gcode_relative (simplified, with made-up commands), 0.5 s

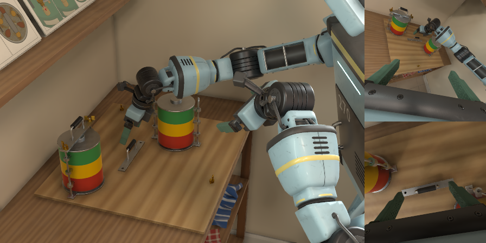R 665 -362 111, 32 -14 -94, -38 -92 1, 100. L 390 71 438, 33 -77 -55, -71 -59 38, 110. Base. Camera 581 1141 1074, -5 -85 -53, -100 6 0

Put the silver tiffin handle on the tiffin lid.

T1 G91 G1 X-2.2 Y0.8 Z-15.2 A0.4 B0.4 C0.9 S100.2
